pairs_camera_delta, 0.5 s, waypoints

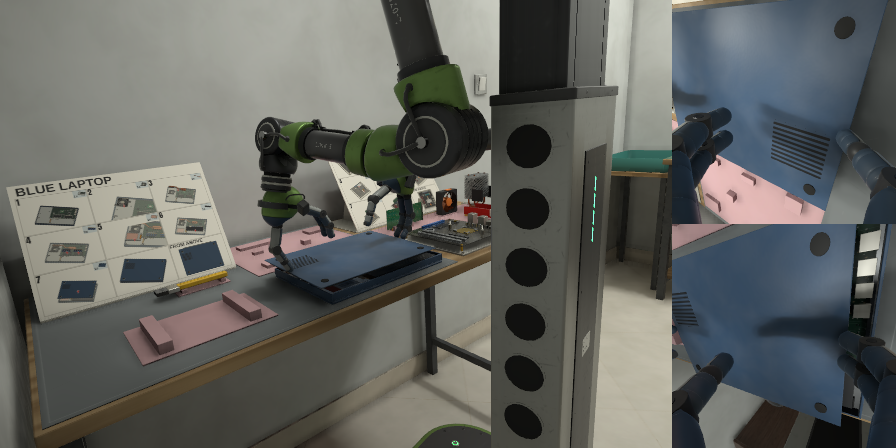R 118 6 1034, -30 95 -5, 75 26 61, 97, tips 0 -57 145, 12 58 146, -12 58 146. L -59 51 908, 43 77 47, -68 62 -39, 97, tips 0 58 145, 12 -56 146, -12 -55 146. Base. Camera 343, -9 -97 -24

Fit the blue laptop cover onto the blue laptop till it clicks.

R: position x=+6 y=+3 z=+5 rotation rx=-0.3 ry=-0.1 rz=+0.2 grip=-15 thumb thumb_x=+0 thumb_y=+0 thumb_z=+0 index index_x=+0 index_y=-13 index_z=+1 middle middle_x=+0 middle_y=-14 middle_z=+1 | L: position x=+11 y=+3 z=+9 rotation rx=+0.8 ry=+0.3 rz=-1.1 grip=-14 thumb thumb_x=+0 thumb_y=-15 thumb_z=+2 index index_x=+0 index_y=+0 index_z=+0 middle middle_x=+0 middle_y=-1 middle_z=+0 | base forward=+0 left=+0 turn_left=+0.0
